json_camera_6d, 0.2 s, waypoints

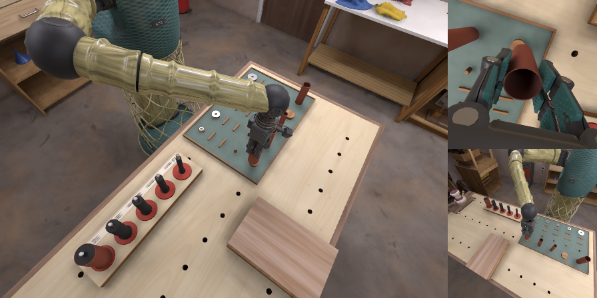R 117 -7 767, -4 51 86, -59 68 -43, 39. Base. Camera 1697, 4 -51 -86
{"arm": {"position": [0.117, -0.007, 0.767], "rotation": [0.805, 0.526, -0.273, -0.591, 0.679, -0.435], "gripper": 0.039}, "base": [0.000, 0.000, 0.000]}

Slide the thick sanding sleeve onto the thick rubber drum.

{"arm": {"position": [0.049, 0.017, 0.723], "rotation": [0.809, 0.521, -0.271, -0.586, 0.685, -0.432], "gripper": 0.038}, "base": [0.000, 0.000, 0.000]}
